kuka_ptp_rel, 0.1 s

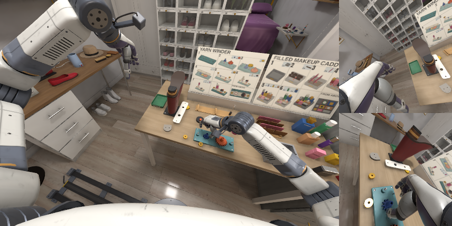R joints 24 47 -36 118 47 -65 11, 496 -175 64, 2 4 -100, 82 57 4, 41, tips 15 8 124, 15 86 126, 6 43 74, -9 40 65, -22 40 59. L joints 96 45 -65 106 70 -97 54, 565 191 386, 0 0 -100, -100 0 0, 96, tips 15 12 123, 21 -106 124, 4 -106 125, -13 -107 122, -28 -104 102. Torso joints 681. Base. Camera 128 5 610, 67 5 -74, 7 -100 0

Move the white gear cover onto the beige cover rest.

R: PTP_REL {A1 1.85, A2 -5.04, A3 -1.43, A4 -1.23, A5 -6.93, A6 -4.64, A7 6.88}
R: GRIP(44.6)
L: PTP_REL {A1 0.04, A2 -0.03, A3 0.01, A4 0.07, A5 0.01, A6 -0.07, A7 0.08}
